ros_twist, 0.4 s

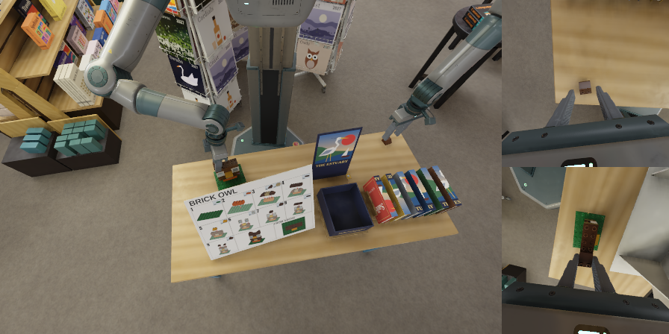R 468 -167 139, 8 -16 -98, 90 43 0, 31. L 199 567 52, 0 0 -100, 46 -89 0, 52. Base. Camera 862 58 910, -46 -10 -88, -12 99 -5

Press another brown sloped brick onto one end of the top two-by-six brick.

right_twist: {linear: {x: 0.000, y: 0.000, z: 0.000}, angular: {x: 0.00, y: 0.00, z: 0.00}}
right_gripper: {position: 0.021}
left_twist: {linear: {x: 0.001, y: 0.001, z: -0.064}, angular: {x: 0.00, y: 0.00, z: 0.00}}
left_gripper: {position: 0.052}
cmd_vel: {linear: {x: 0.000, y: 0.000}, angular: {z: 0.000}}
